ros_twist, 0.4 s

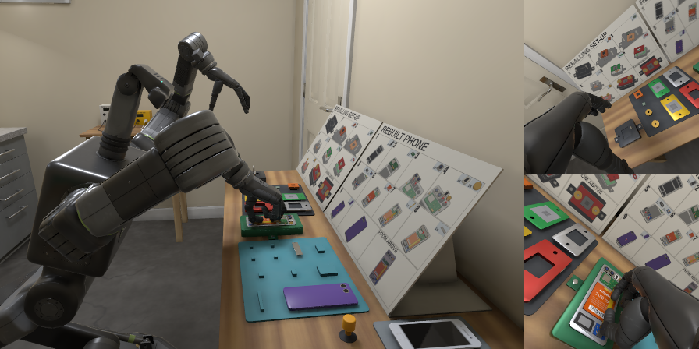R 499 -53 24, 4 0 -100, 100 -1 4, 6, tips 18 32 107, 18 63 109, 6 43 74, -10 40 66, -21 39 60. L 419 291 271, 0 0 -100, -100 0 0, 96, tips 15 12 123, 21 -106 124, 4 -106 125, -13 -107 122, -28 -104 102. Base. Camera 387 -841 419, 12 94 -31, 99 -13 0

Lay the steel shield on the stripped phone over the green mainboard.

right_twist: {linear: {x: 0.001, y: 0.000, z: 0.020}, angular: {x: 0.00, y: 0.00, z: 0.00}}
right_gripper: {position: 0.007}
right_thumb: {thumb_x: -0.003, thumb_y: 0.003, thumb_z: -0.004}
right_index: {index_x: 0.000, index_y: 0.001, index_z: -0.002}
right_middle: {middle_x: 0.000, middle_y: 0.000, middle_z: 0.000}
right_ring: {ring_x: 0.000, ring_y: 0.000, ring_z: 0.000}
right_little: {little_x: 0.000, little_y: 0.000, little_z: 0.000}
left_twist: {linear: {x: 0.000, y: 0.000, z: 0.000}, angular: {x: 0.00, y: 0.00, z: 0.00}}
left_gripper: {position: 0.096}
left_thumb: {thumb_x: 0.000, thumb_y: 0.000, thumb_z: 0.000}
left_index: {index_x: 0.000, index_y: 0.000, index_z: 0.000}
left_middle: {middle_x: 0.000, middle_y: 0.000, middle_z: 0.000}
left_ring: {ring_x: 0.000, ring_y: 0.000, ring_z: 0.000}
left_little: {little_x: 0.000, little_y: 0.000, little_z: 0.000}
cmd_vel: {linear: {x: 0.000, y: 0.000}, angular: {z: 0.000}}
